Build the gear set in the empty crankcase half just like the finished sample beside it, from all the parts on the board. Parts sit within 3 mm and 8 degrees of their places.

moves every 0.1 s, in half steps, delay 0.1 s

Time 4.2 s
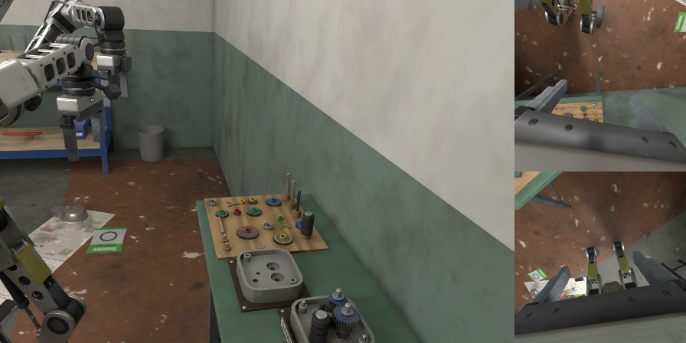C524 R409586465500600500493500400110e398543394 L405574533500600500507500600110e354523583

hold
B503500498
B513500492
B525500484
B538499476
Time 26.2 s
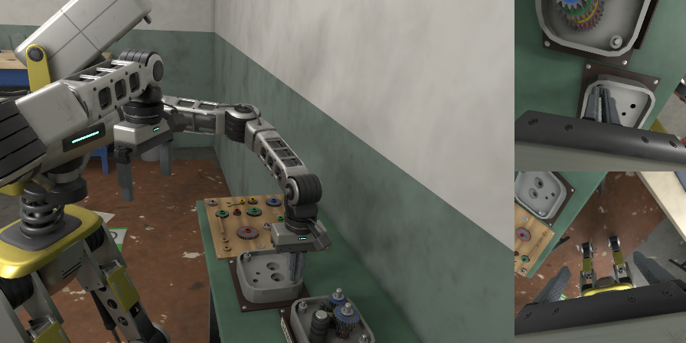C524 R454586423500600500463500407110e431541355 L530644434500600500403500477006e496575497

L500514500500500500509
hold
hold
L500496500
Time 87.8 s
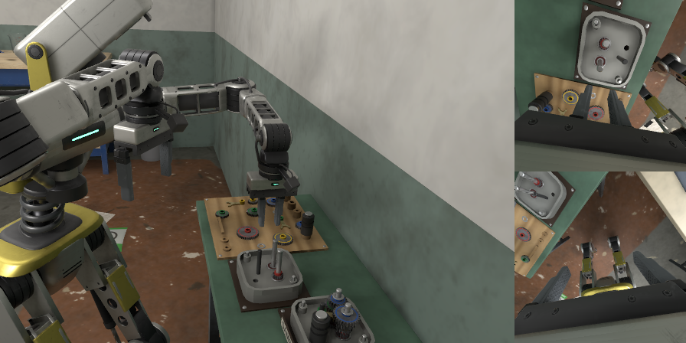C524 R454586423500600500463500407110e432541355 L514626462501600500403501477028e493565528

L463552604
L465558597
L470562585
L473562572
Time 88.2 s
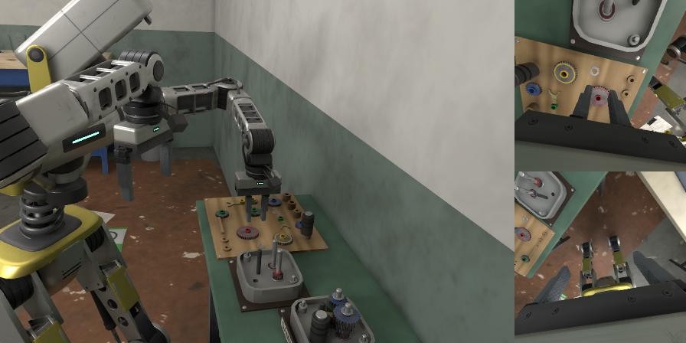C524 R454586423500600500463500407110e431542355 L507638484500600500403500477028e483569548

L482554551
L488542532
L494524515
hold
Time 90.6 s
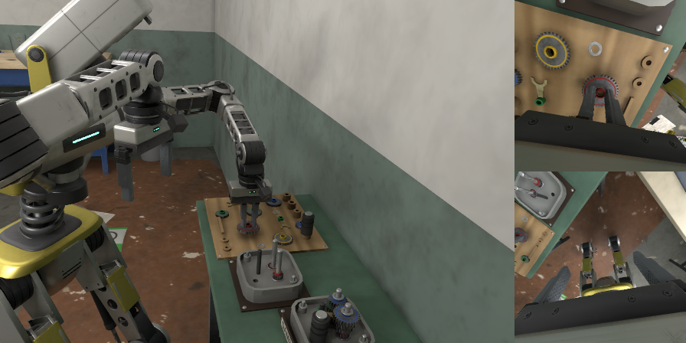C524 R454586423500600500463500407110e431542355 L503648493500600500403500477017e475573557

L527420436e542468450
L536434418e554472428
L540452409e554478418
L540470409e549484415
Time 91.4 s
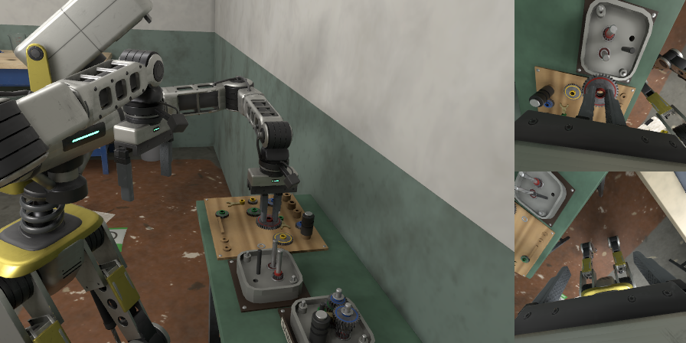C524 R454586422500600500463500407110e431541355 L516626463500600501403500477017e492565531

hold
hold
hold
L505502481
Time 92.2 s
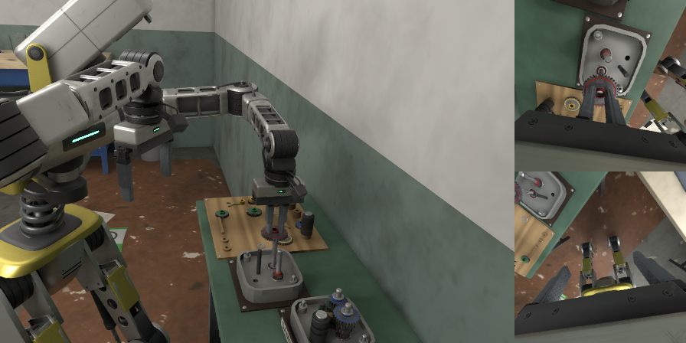C524 R454586422500600500463500407110e431541355 L519627454500600500403500477017e495566522

L503506488
L501510496
L500512500
L500508500
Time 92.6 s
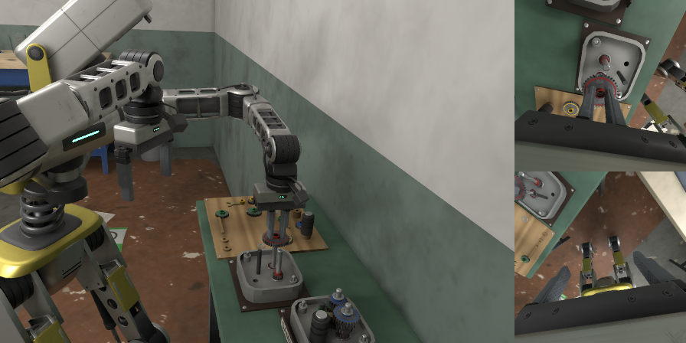C524 R454586423500600500463500407110e431541355 L519629451500600500403500477017e495567519

hold
hold
hold
L498518500
L500538500
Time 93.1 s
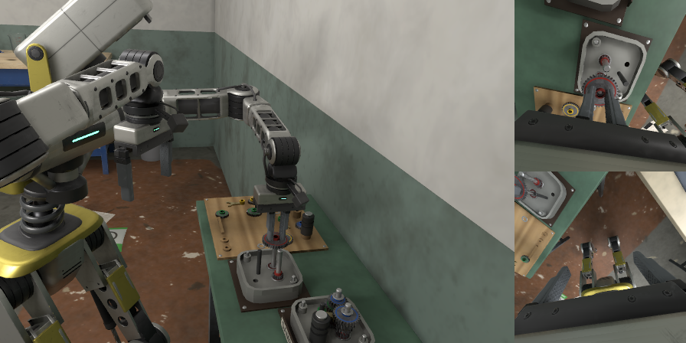C524 R454586423500600500463500407110e431541355 L519630451500600500403500477017e495567519

L500558500
L500566500
L500560500
L500544500
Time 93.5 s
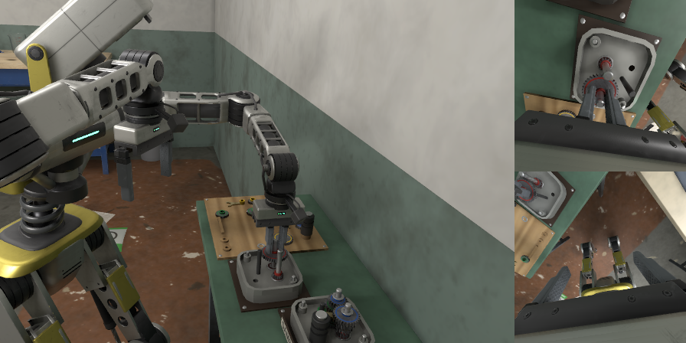C524 R454586423500600500463500407110e431541355 L519641451500600500403500477017e496572518

L500522500
hold
hold
L500500500500500500511
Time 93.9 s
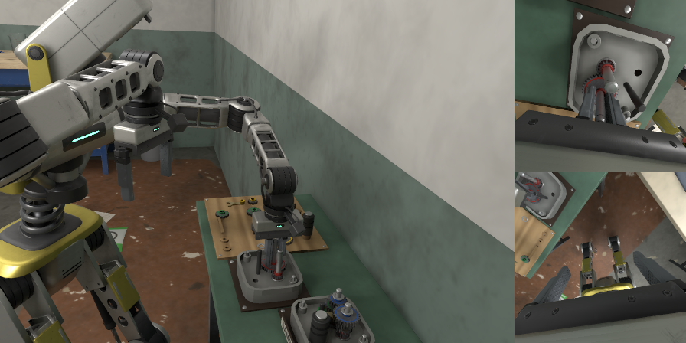C524 R454586423500600500463500407110e431541355 L519647451500600500403500477017e496575517

hold
hold
hold
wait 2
L500478500
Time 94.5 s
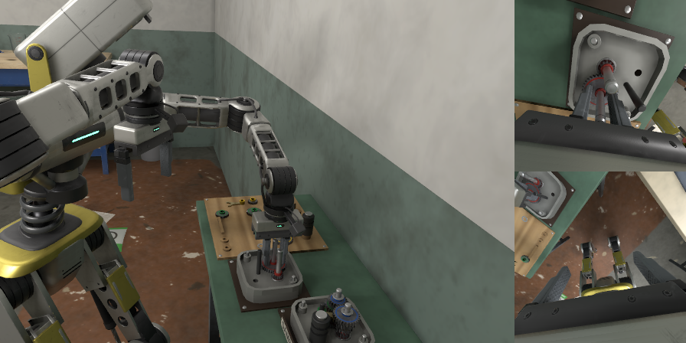C524 R454586423500600500463500407110e431541355 L519647451500600500403500477028e496575517

L500452500
Re500500500 L500422502e498458510
L498406510
L495406540500508500500
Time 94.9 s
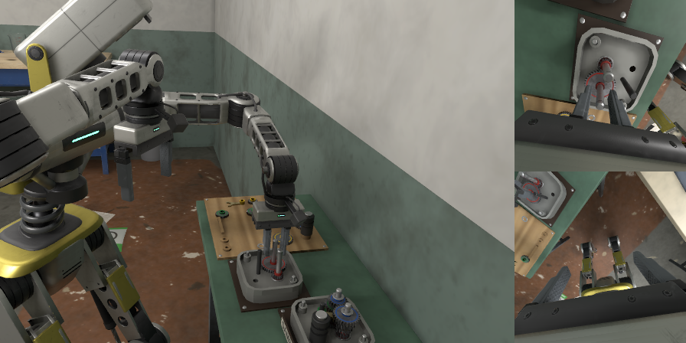C524 R454586423500600500463500407110e431541355 L519638451500600500403500477028e496571519

L489424575500516500500
L486458606500520500500
L482490621500524500500
L481514627501528502500
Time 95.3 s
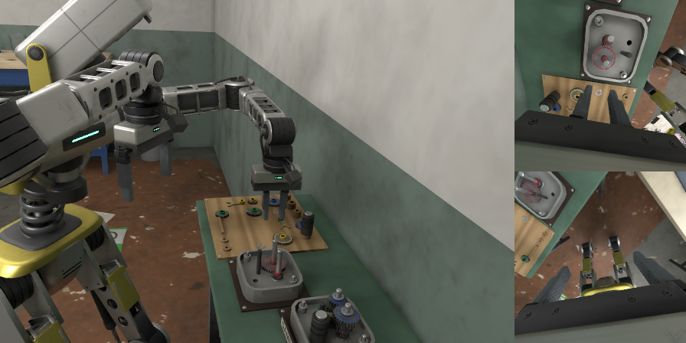C524 R454586423500600500463500407110e431541355 L517622465501600500401501486028e491564533

L481524625502532500500
L482534621500534500500
L482538621500534500500
L480544621501534502500
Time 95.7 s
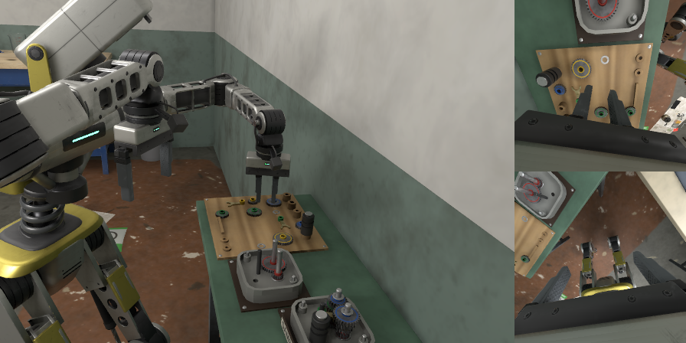C524 R454586423500600500463500407110e431541355 L513627492501600499400501509028e477568555

L481546619502534500500
L483548617500530500500
L483548615500526500500
L485548607502524500500
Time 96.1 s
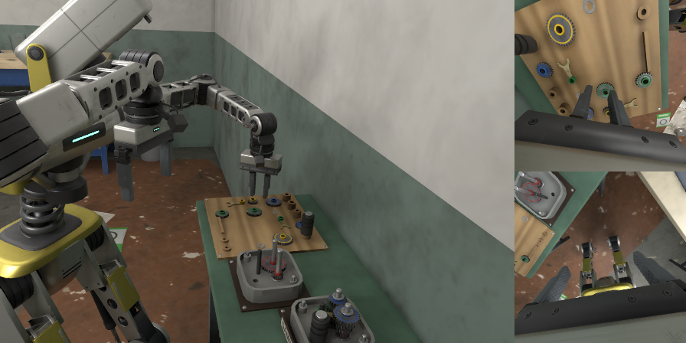C524 R454586423500600500463500407110e431541355 L509636517500600499405501532028e460572569

L486546595502520500500
L489540573
L493532550500504500500
L497518524
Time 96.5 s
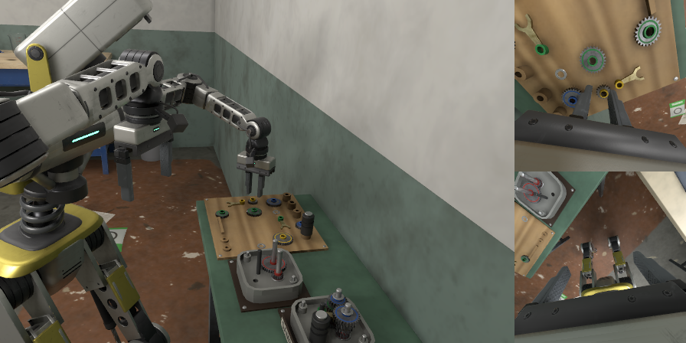C524 R454586423500600500463500407110e431541355 L506646538500600500410500545028e447572575

hold
hold
hold
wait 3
L500500498
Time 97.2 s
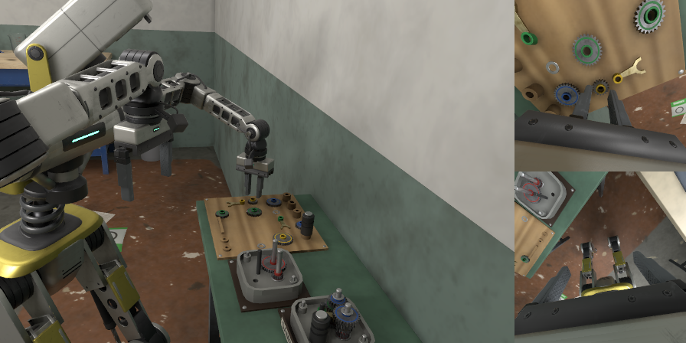C524 R454586423500600500463500407110e431541355 L506648541500600500411500545028e446572575

hold
hold
hold
L500510500
L498518501
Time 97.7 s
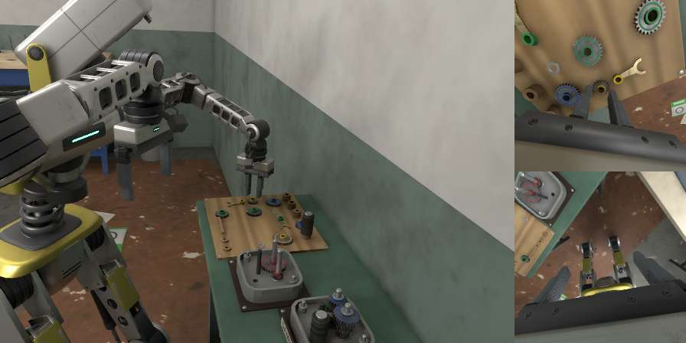C524 R454586423500600500463500407110e431541355 L506648540500600500411500545028e446572575

L498520501
L500518500
hold
L500504500
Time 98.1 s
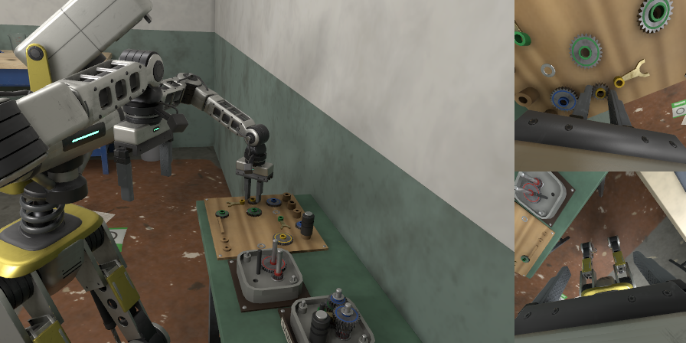C524 R454586423500600500463500407110e431541355 L506653540500600500411500545028e447572575

hold
L500500502500500500472
hold
hold
hold
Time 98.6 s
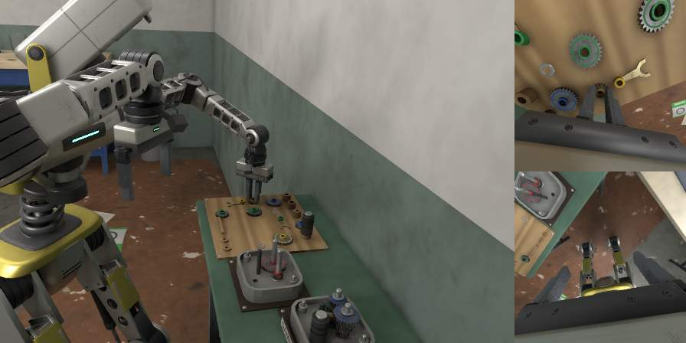C524 R454586423500600500463500407110e431541355 L506653541500600500411500545017e448572575

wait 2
L500480498
L502456492500498500500
L505434470500492500500
L507424444500484500500
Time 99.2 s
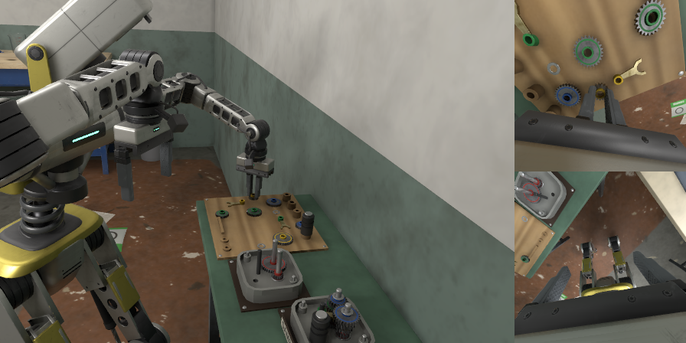C524 R454586423500600500463500407110e431541355 L506647539500600500410500544017e447572575

L514426415500480500500
L517438391500476500500
Re500500500 L520452377500472500500e589488455
L520466371500468500500
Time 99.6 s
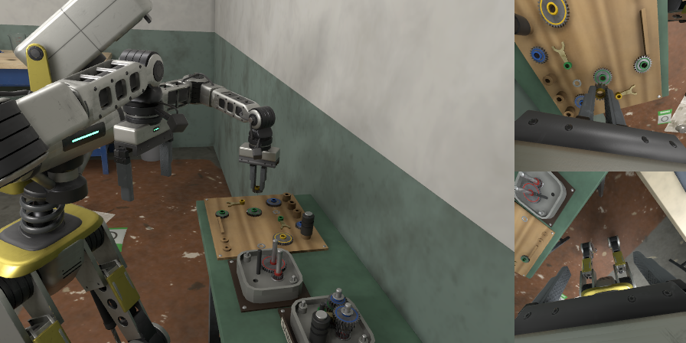C524 R454586423500600500463500407110e431541355 L509632520500600500404500529017e455572572

L522474370500466500500
L518482369500466502500
L521486367498466500500
L521490367498466500500
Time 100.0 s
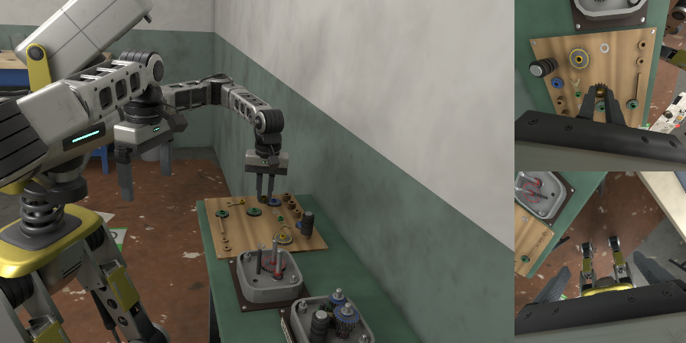C524 R454586423500600500463500407110e431541355 L513627492500600501400500505017e475568557

L521494367498470500500e571488389
L521496367500474500500e560488385
L519498373500476498500e548492384
L518500385499480498500e532494397
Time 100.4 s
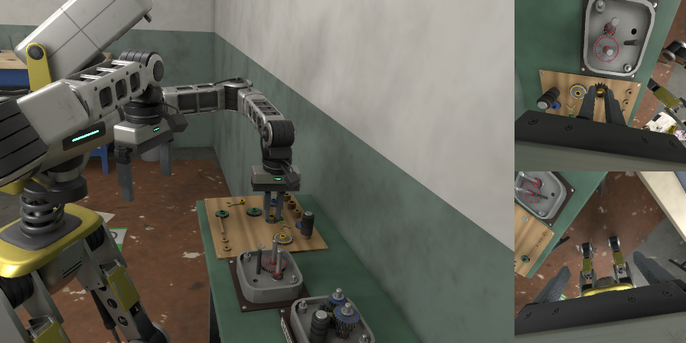C524 R454586423500600500463500407110e432541355 L518626464499600501401500484017e491566534

L514502413e521502417
L510506441498496500500e511502443
L505506470e504502472
hold
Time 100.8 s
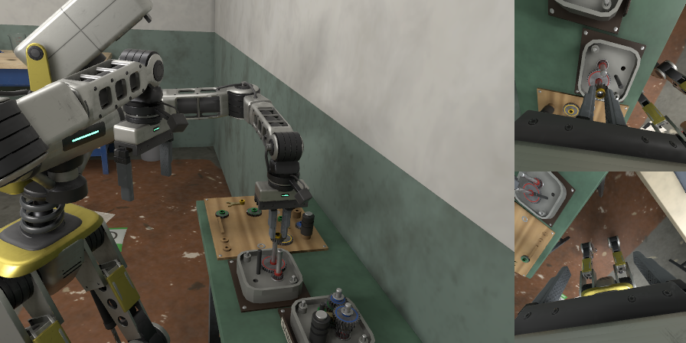C524 R454586423500600500463500407110e431541355 L520626447500600500403500477017e496565516

hold
hold
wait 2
L501500502
hold
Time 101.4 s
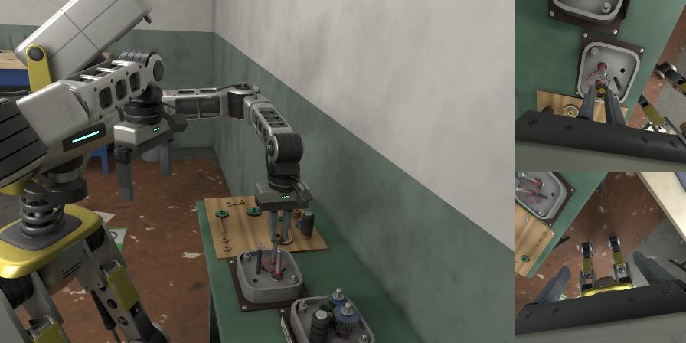C524 R454586423500600500463500407110e431541355 L520627447500600500403500477017e496565515

L500500502
hold
hold
hold
L503502488
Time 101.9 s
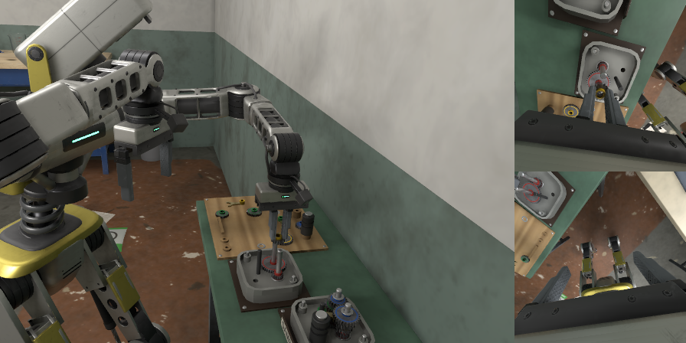C524 R454586423500600500463500407110e431541355 L520627447500600500403500477017e496566515

L506504475
L505506470
L505506477
L503506486
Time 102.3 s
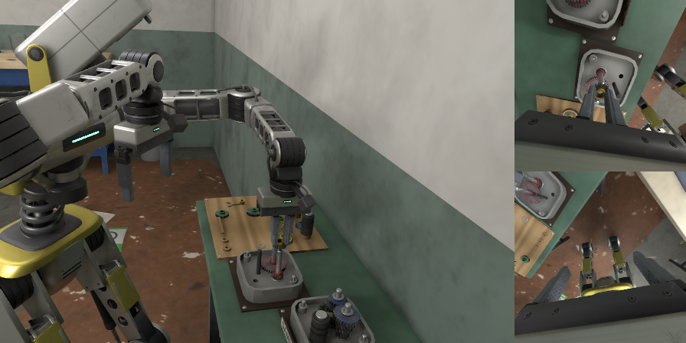C524 R454586422500600500463500407110e431541355 L521628442500600500403500477017e496566511

L501506494
L500510498
L500514500
L500510500
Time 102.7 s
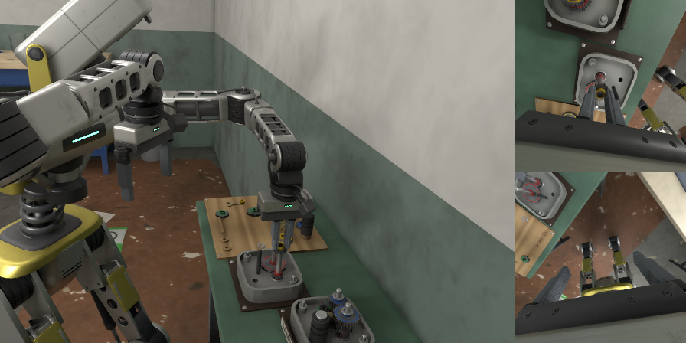C524 R454586423500600500463500407110e431541355 L522629441500600500403500477017e497567509

hold
hold
L500514500
L500530500
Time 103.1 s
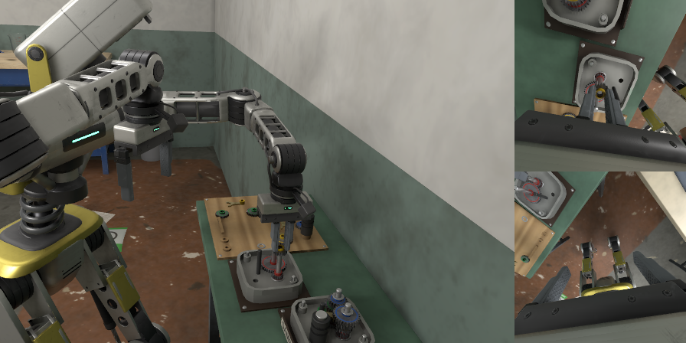C524 R454586423500600500463500407110e431541355 L522630441500600500403500477017e497568509

L500548500
L500554500
L500550500
L500536500
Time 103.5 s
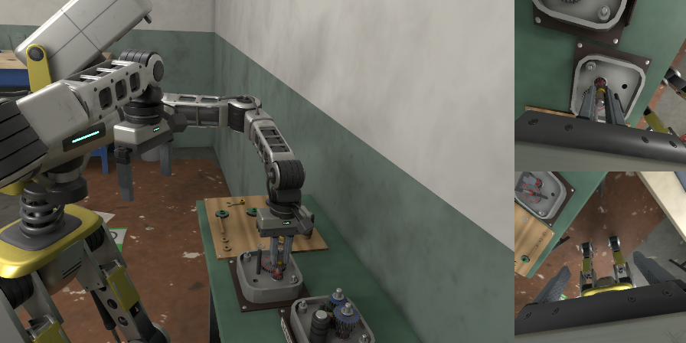C524 R454586423500600500463500407110e431541355 L522641441500600500403500477017e497572508

L500518500
hold
hold
L500502500500500500511
hold
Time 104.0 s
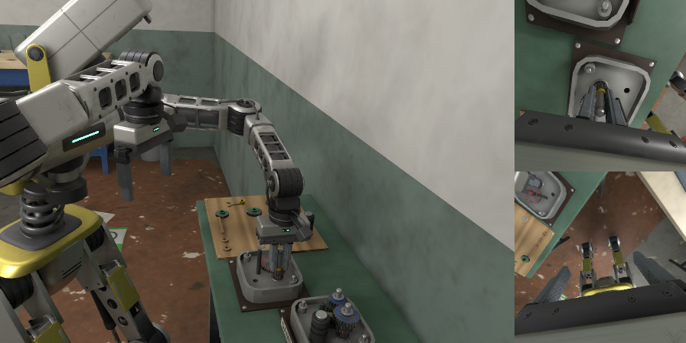C524 R454586423500600500463500407110e431541355 L522644441500600500403500477017e497574508

hold
hold
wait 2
L500478500
L500452500
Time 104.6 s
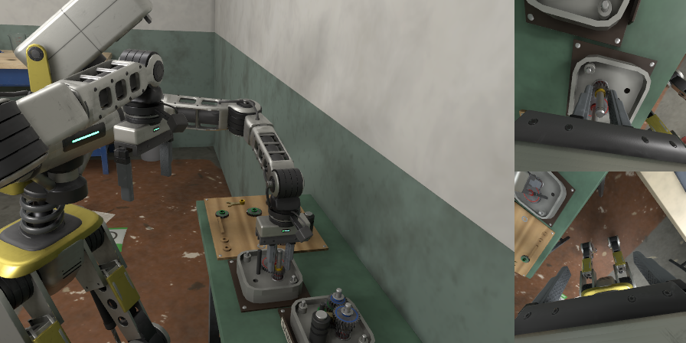C524 R454586423500600500463500407110e431541355 L522644441500600500403500477028e497574508

L501424502
L501414513
L508430547
L510464582
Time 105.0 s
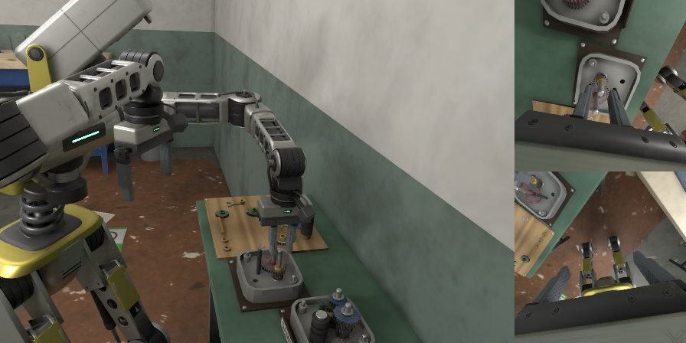C524 R454586422500600500463500407110e431541355 L522630442501600500403500477028e497568510

L513510604
L514546606
L513568604
L514572600e474522570
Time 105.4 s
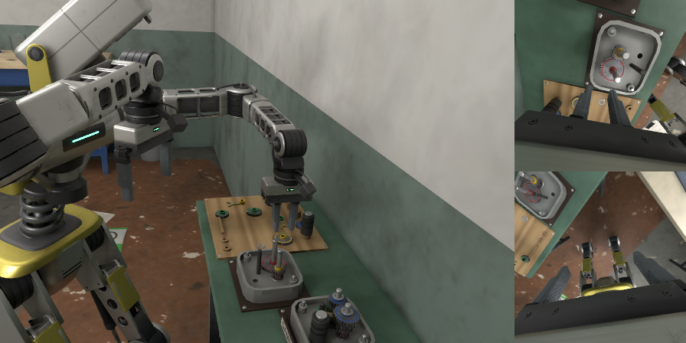C524 R454586423500600500463500407110e431541355 L524630462500600499403500477028e493568527

L511568595
L511558585
L507546565
L506530545
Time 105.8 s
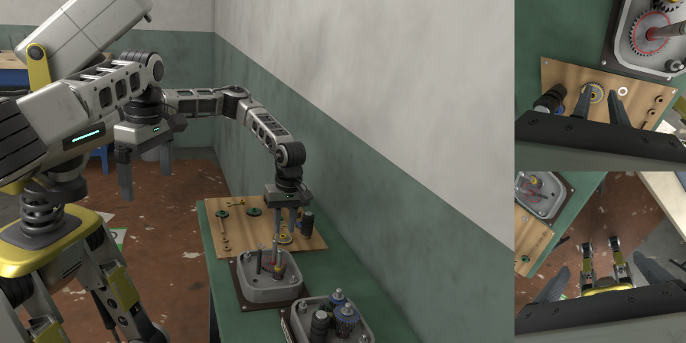C524 R454586423500600500463500407110e431541355 L527644482500600500403500477028e488573541

L503516523
hold
hold
L500500500
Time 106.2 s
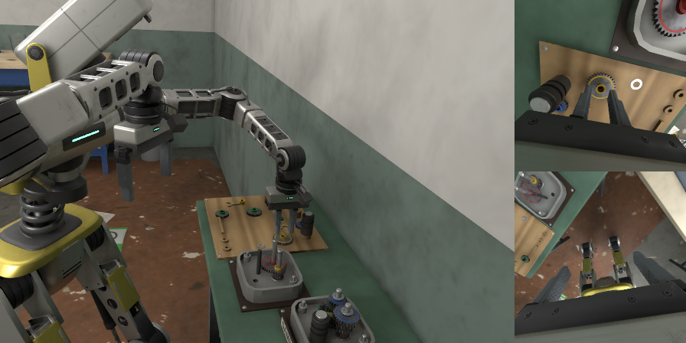C524 R454586423500600500463500407110e431541355 L528648488500600500403500477028e486574544

L500502500
L500510500
L500518498
L500520498
L500516500
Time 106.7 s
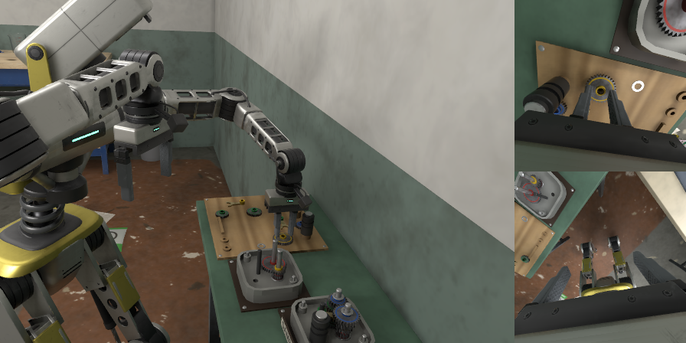C524 R454586423500600500463500407110e431541355 L528651488500600500403500477028e486575543

L500510500
hold
hold
L500498500500500500472
hold
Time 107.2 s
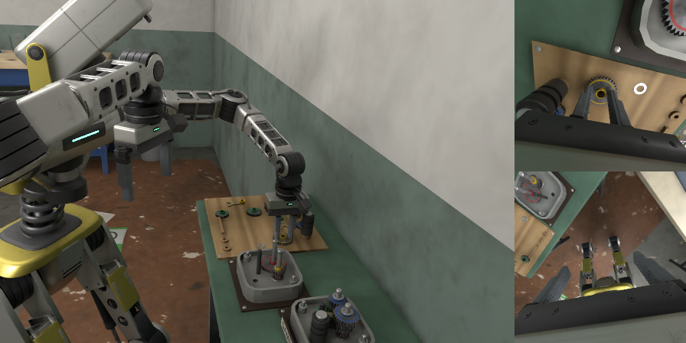C524 R454586423500600500463500407110e431541355 L528653488500600500403500477028e486576543

hold
L500500500
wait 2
L500482500
L499458498
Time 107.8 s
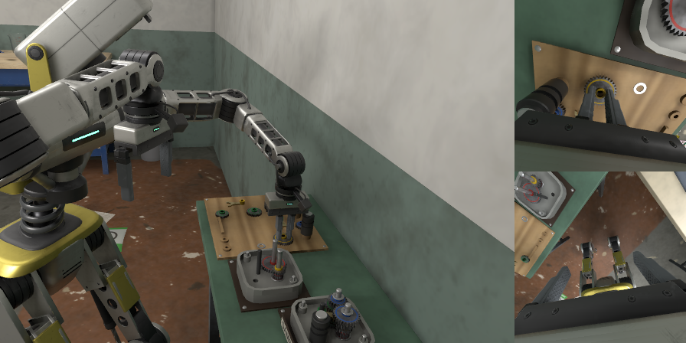C524 R454586423500600500463500407110e431541355 L528653488500600500403500477018e486576543

L495430487
L490414473
L482408446e511462480
L471416423
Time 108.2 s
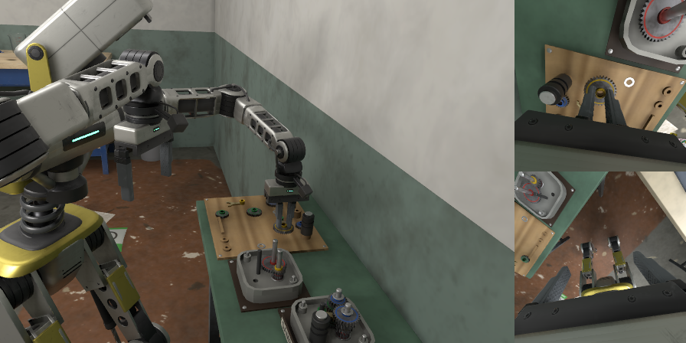C524 R454586423500600500463500407110e431541355 L527640485500600500403500477018e486572544

L466438408
L464464407
L472488426
L479500448
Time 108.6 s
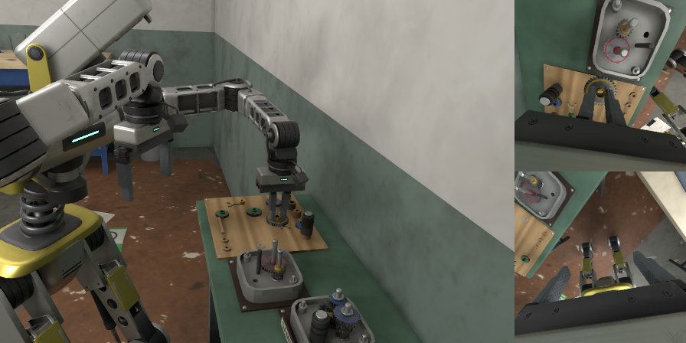C524 R454586423500600500463500407110e431541355 L520626467500600500403500477018e491566533

L490504473
hold
hold
hold
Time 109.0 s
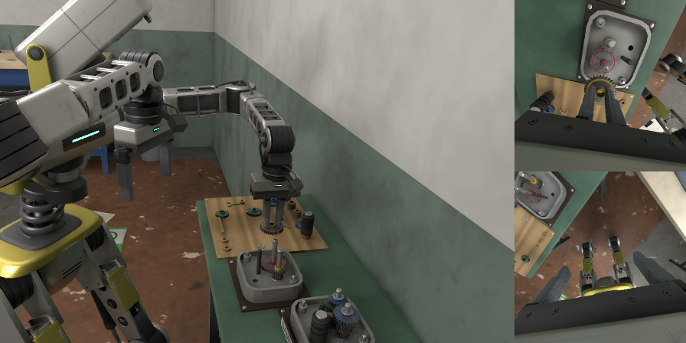C524 R454586423500600500463500407110e431541355 L517627460500600500403500477018e493566528

hold
L504500482
L508502465
L510504459
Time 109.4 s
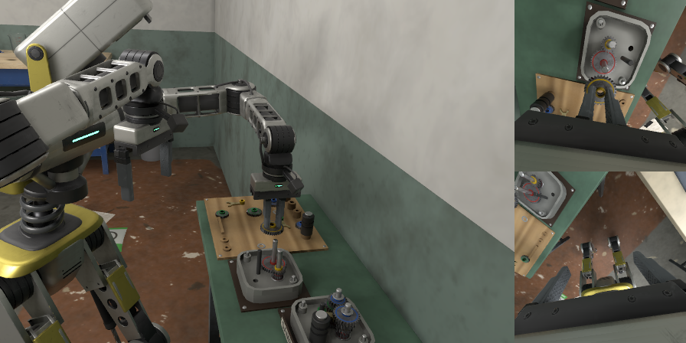C524 R454586423500600500463500407110e431541355 L518627459500600500403500477017e493566527

L508504467
L505504479
L503504488
L501508496
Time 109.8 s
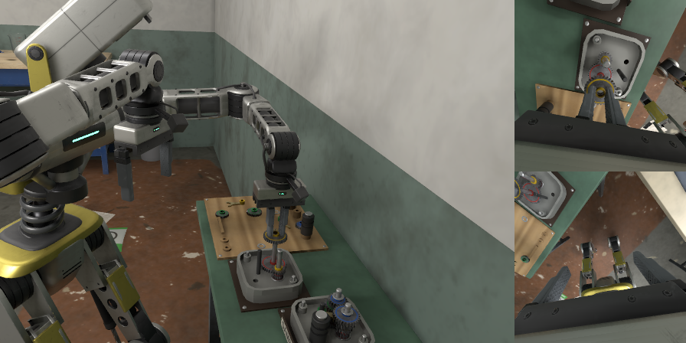C524 R454586423500600500463500407110e431541355 L519628452500600500403500477017e495567520

L500512500
L500510502
hold
hold
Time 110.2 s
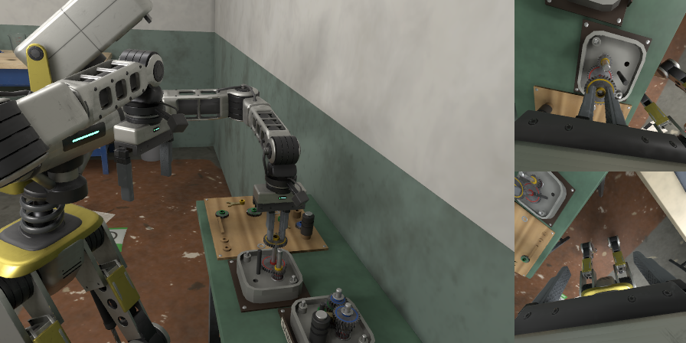C524 R454586423500600500463500407110e431541355 L519630452500600500403500477017e495568520

hold
L500512500
L500530500
L500548500
L500554500e501520494
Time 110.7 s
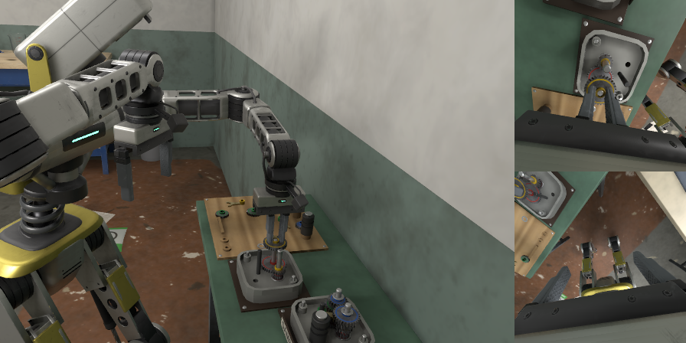C524 R454586423500600500463500407110e431541355 L519633452500600500403500477017e495569519

L500548500e502514492
L500534500
L500518500
hold
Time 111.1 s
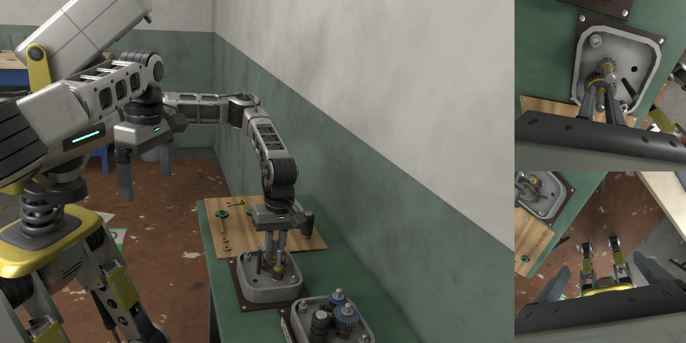C524 R454586423500600500463500407110e431541355 L519643452500600500403500477017e496573518

hold
L500502500500500500511
hold
hold
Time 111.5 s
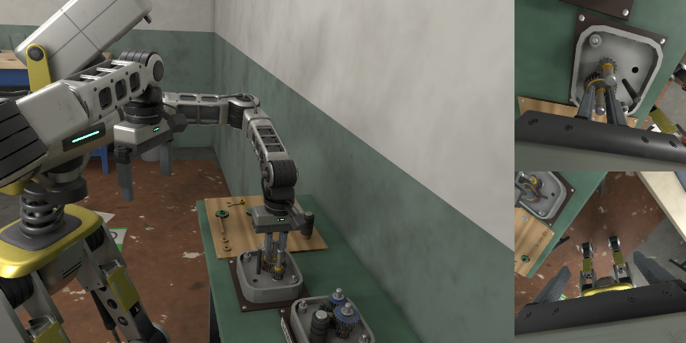C524 R454586423500600500463500407110e431541355 L519644452500600500403500477029e496573518

hold
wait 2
L500476500
L500450500
L500422502
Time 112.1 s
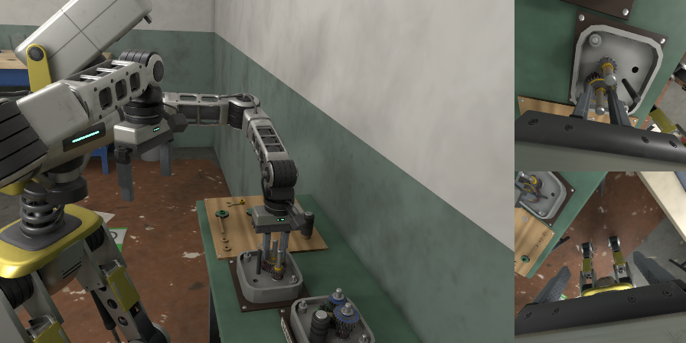C524 R454586423500600500463500407110e431541355 L519642452500600500403500477028e496573518

L495408511502502500500
L488408542502512500500
L480426576500524500500
L476464603500534500500
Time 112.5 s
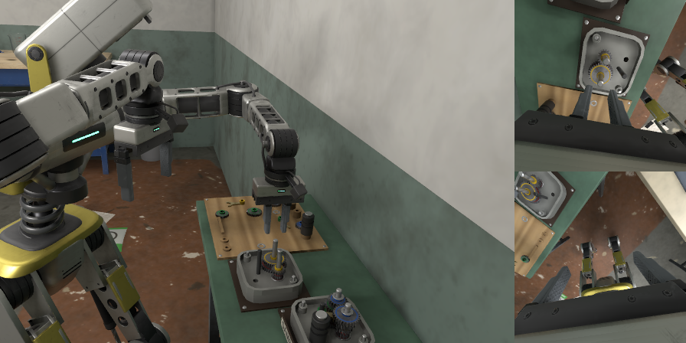C524 R454586422500600500463500407110e431541355 L519626453500600500402500478028e494565523

L471504616500540502500
L470532618500544502500
L469544616502548500500
L469550614502554500500
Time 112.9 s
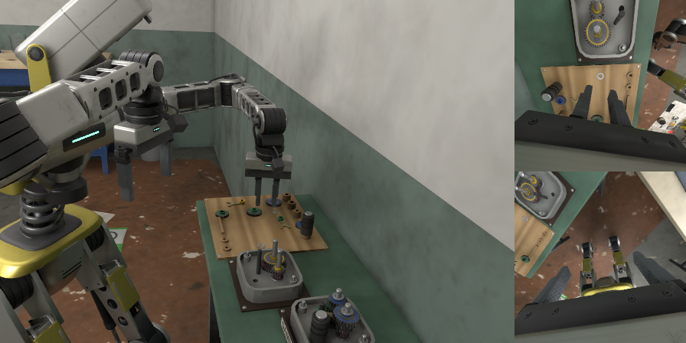C524 R454586423500600500463500407110e431541355 L513622479500600499400500508028e484566546

L472554613500556500500
L472556611500554500500
L472556611502552500500
L472556611502548500500
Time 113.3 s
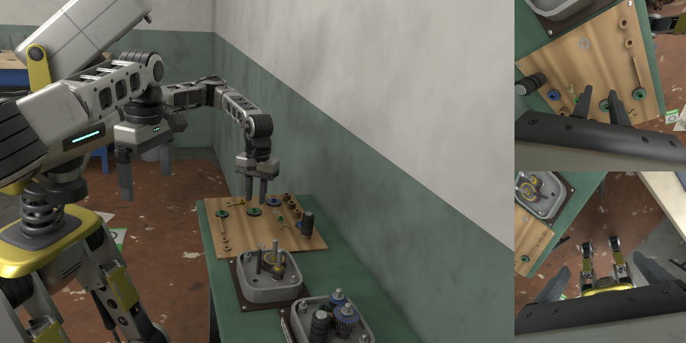C524 R454586423500600500463500407110e431541355 L506633503501600499411501546028e468571564

L472554611500542500500
L471546606500536500500
L475536597500530500500
L481526574502518500500e445502518
